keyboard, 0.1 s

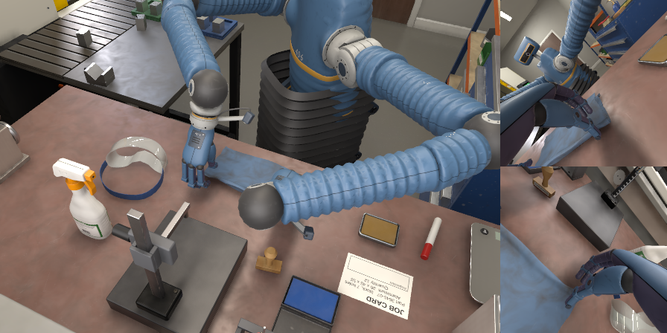R -74 728 664, 11 96 24, -41 27 -87, 39, tips 15 14 145, 23 68 142, 6 68 142, -11 69 138. L 127 734 572, 14 95 29, -41 32 -86, 32, tips 15 -18 144, 23 -65 143, 6 -65 142, -11 -65 137. Camera 769, 3 73 69, 100 -4 0

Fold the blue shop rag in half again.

R> a4 r12 w2 k1 q1 j2 L> a1 r5 s2
